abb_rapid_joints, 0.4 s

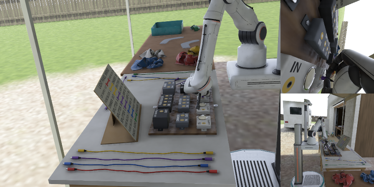R joints -52 43 118 -69 94 69, 326 110 55, -47 -69 -55, 83 -56 0, 0, tips 24 53 154, 26 79 157, 9 64 89, -14 61 79, -31 59 72. Torso joints 586. Base. Camera 318 1668 687, 21 -91 -36, -98 -18 -11
MoveAbsJ [-52.4,42.6,117.7,-68.9,94.1,69.2], vmax, fine, tool0;
g_MoveTo 0.0;
Set_thumb [23.9,53.1,154.5];
Set_index [25.9,79.1,157.0];
Set_middle [9.4,64.0,88.8];
Set_ring [-14.1,61.4,79.4];
Set_little [-31.1,59.2,72.2];
Set_torso [586.3];
Set_base [0.0,0.0,0.0];

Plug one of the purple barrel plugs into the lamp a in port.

MoveAbsJ [-52.5,42.7,117.7,-68.9,94.0,69.1], vmax, fine, tool0;
Set_thumb [23.9,50.5,154.5];
Set_index [25.8,80.6,157.0];
Set_middle [9.4,63.5,89.0];
Set_ring [-14.3,61.8,79.1];
Set_little [-30.4,58.7,72.7];
